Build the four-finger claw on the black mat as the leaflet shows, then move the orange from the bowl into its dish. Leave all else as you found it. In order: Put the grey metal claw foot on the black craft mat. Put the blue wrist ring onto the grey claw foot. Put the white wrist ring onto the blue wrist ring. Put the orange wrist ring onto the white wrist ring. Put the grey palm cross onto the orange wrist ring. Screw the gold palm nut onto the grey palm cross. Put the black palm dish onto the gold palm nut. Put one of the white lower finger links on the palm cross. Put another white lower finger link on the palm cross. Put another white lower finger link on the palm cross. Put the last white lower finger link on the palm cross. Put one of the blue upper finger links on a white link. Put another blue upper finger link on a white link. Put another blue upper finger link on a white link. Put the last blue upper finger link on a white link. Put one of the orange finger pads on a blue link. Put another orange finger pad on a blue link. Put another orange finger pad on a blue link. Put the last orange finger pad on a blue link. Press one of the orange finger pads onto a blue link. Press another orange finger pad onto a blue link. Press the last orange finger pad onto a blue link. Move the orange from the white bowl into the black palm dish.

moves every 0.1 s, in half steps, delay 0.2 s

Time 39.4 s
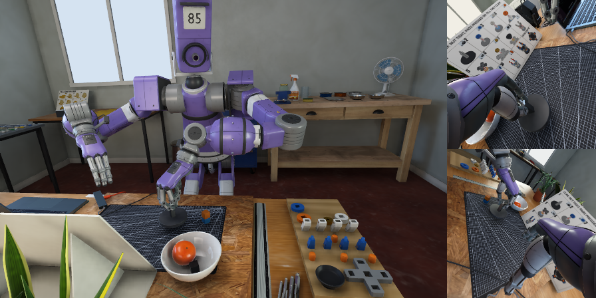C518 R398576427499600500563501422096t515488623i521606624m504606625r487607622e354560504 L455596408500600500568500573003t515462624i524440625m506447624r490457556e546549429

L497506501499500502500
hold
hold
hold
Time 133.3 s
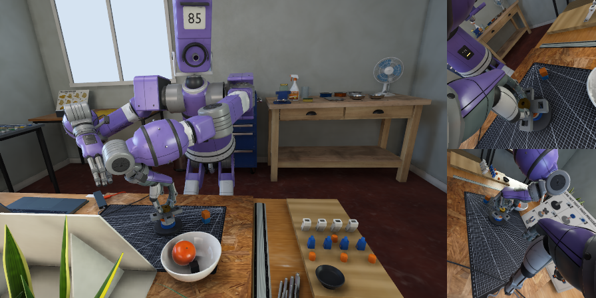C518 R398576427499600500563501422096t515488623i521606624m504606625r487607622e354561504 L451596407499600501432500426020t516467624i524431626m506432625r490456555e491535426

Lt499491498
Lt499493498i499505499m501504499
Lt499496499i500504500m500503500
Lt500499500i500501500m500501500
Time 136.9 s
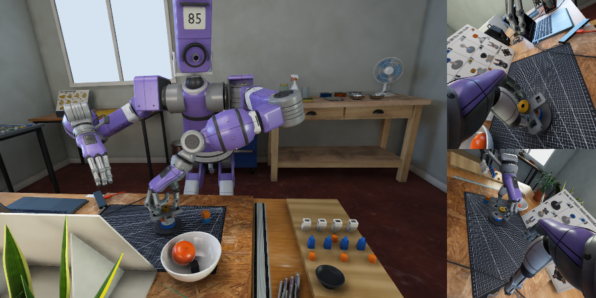C518 R398576427499600500563501422096t515488623i521606624m504606625r487607622e354561504 L452596408500600501585499553039t515480625i524426626m507426626r490460566e545531425

L500500500498402499500e431528484
L500500500499400497500
L500500500501400498500e411528489
L502502501501402498500
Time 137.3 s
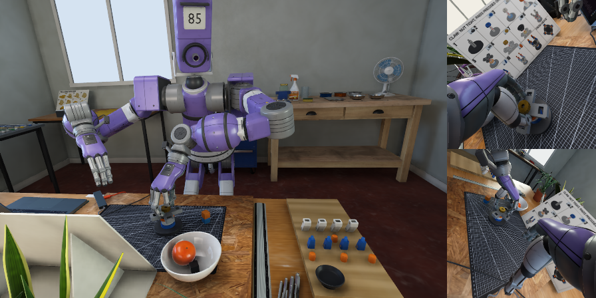C518 R399576427499600500563501422096t515488623i521606624m504606625r487607622e354561504 L452596408499600500528500596039t515480625i524426626m507426626r490460566e532538422

L503502504501408498500e416508497
L500502504499426497500e426472495
L501500503500448496500e445464496
L500500500501476498500
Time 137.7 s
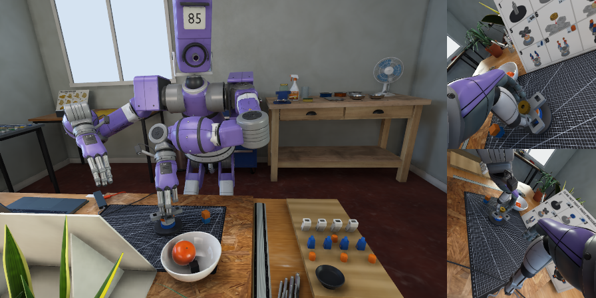C518 R399576427499600500563501422096t515488623i521606624m504606625r487607622e354561504 L452596408498600500460500592039t515480625i524426626m507426626r490460566e515539422

hold
L502500501
L500500500501500498500
L500500500
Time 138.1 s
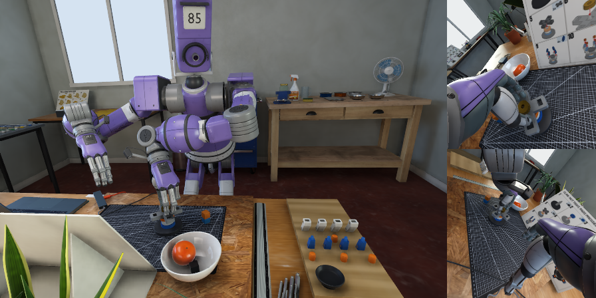C518 R399576427499600500563501422096t515488623i521606624m504606625r487607622e354561504 L452596408499600499445500583039t515480625i524426626m507426626r490460566e512537422

hold
Lt500495500i500506500m500506500
hold
Lt500495500i500506500m500506500
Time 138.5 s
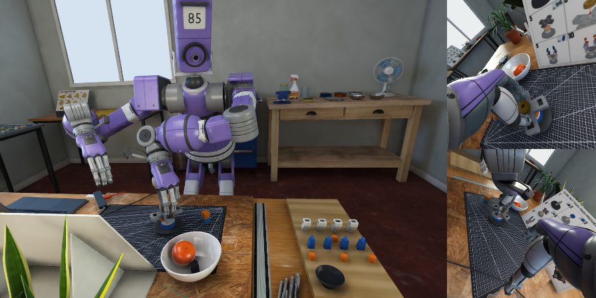C518 R398576427499600500563501422096t515488623i521606624m504606625r487607622e354561504 L452596408500600500445500583037t515479625i524427626m507427626r490460566e512537422

Lt500495500i500506500m500506500
Lt500495500i500506500m500506500
Lt500501500i500506500m500506500
Lt500501500i500506500m500506500
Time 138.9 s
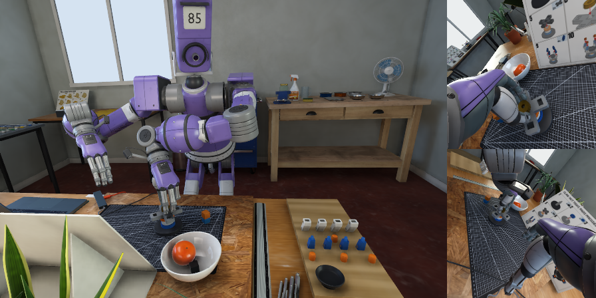C518 R398576427499600500563501422096t515488623i521606624m504606625r487607622e354561504 L452596408500600500445500583024t515474625i524435626m507435626r490460566e512537422

Lt500496499i499502499m500502499
Lt500490498i499503499m500502498r500500499
Lt501485496i499504498m499503497r500500497
L500500500500512500500t501485496i499506498m499505497e506480497
L500500500500534500500t501487497r500500497e519458494
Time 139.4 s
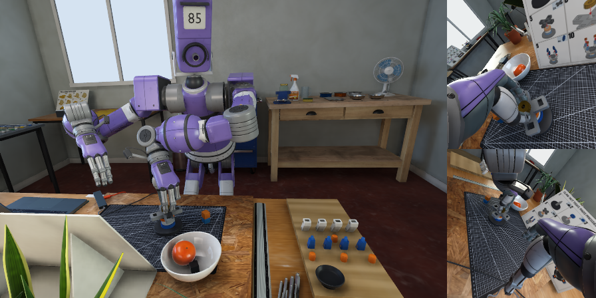C518 R398576427499600500563501422096t515488623i521606624m504606625r487607622e354561504 L452596408500600500445500583021t515474625i524437626m507437625r490460565e512537422

L501498498500558500500r500500497
L499498497500582500500t501490498m500504499
L499500497500594500500t501491498i499505498r500500497
L498500499502598501500t501489497i499506498r500499497
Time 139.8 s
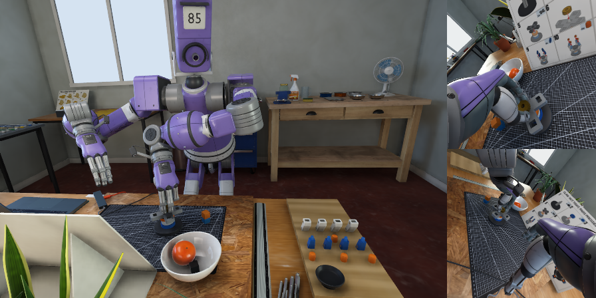C518 R398576427499600500563500422096t515488623i521606624m504606625r487607622e354561504 L452596408500600500475500597020t515473624i524437626m506438625r490460561e520530421

L498500499501600503500t501488497m500504499e588476512
L500500500499598502500t501487497r500499498
L499500502500594500500r500499498
L499500502502590501500m500505498e536464512
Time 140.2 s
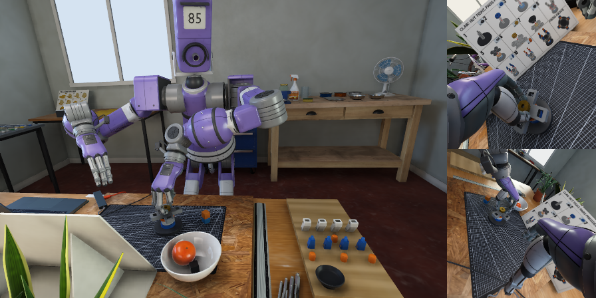C518 R399576427500600500563500422096t515488623i521606624m504606625r487607622e354561504 L452596408500600500547500588020t515473624i524437625m506438625r490459558e538525423

L499500502502584501500i499507498r500499499
L499500502502570501500
L498500499501558503500
L498500499499552502500e496506498
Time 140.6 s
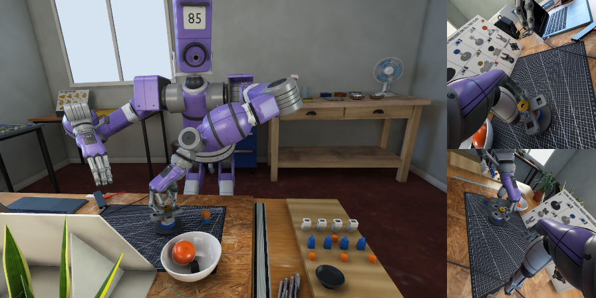C518 R398576427499600500563501422096t515488623i521606624m504606625r487607622e354561504 L452596408501600501591499541020t515472624i524437625m506438625r490458556e542516424

L498500499500552500500e514560498
L498500499500562500500e510596498
L499500502500570500500e496598500
L500500500500580500500
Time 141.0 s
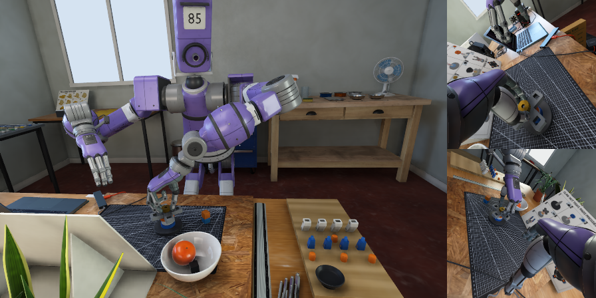C518 R399576427499600500563501422096t515488623i521606624m504606625r487607622e354561504 L452596408500600501600500501020t515473624i524437625m506438625r490458556e543526424

L500500500500592500500
L499500502500596500500
L499502502501600498500e403512488
L500500500501600498500
